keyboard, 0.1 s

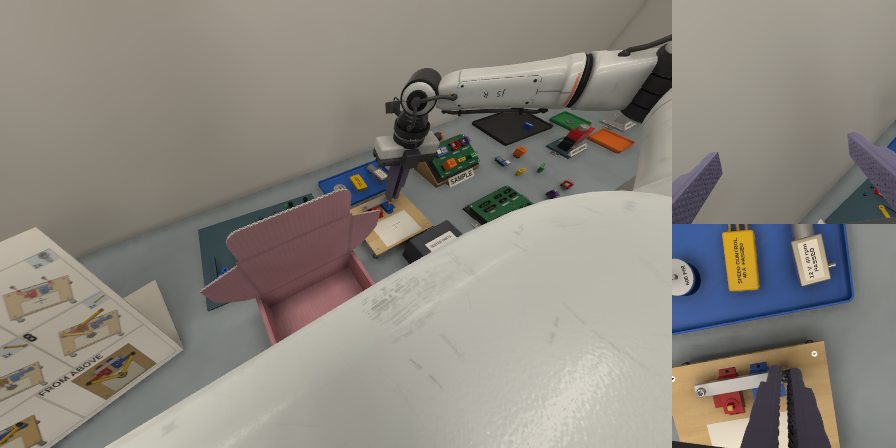R 153 445 422, 0 100 0, 98 0 18, 8. L -425 -4 68, 11 28 95, 98 13 -15, 128. Base. Head -30 54. Camera 509, 0 81 58, 100 0 0

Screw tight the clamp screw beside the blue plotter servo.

R> e12 x8
